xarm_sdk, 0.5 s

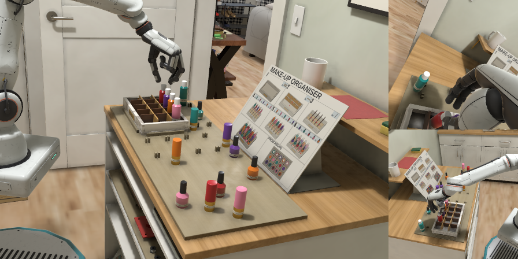R 519 401 156, 2 0 -100, 100 10 2, 26, tips 21 43 176, 34 91 178, 9 90 178, -14 59 84, -31 57 77. Camera 702 -1221 668, -3 92 -40, 99 7 8
arm.set_servo_cartesian([518.5, 400.6, 155.7, 178.9, 0.2, 95.6])
arm.set_gripper_position(165)
arm.move_thumb(21.4, 42.8, 176.4)
arm.move_index(34.2, 90.7, 178.3)
arm.move_middle(8.9, 90.3, 177.6)
arm.move_ring(-14.4, 58.9, 84.3)
arm.move_little(-30.5, 56.6, 76.7)

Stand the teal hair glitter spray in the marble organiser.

arm.set_servo_cartesian([574.6, 490.8, 156.8, 180.0, 0.1, 99.1])
arm.set_gripper_position(170)
arm.move_thumb(21.3, 42.2, 176.4)
arm.move_index(34.2, 91.5, 178.4)
arm.move_middle(8.8, 90.9, 177.6)
arm.move_ring(-14.4, 57.8, 92.4)
arm.move_little(-30.3, 56.2, 82.3)
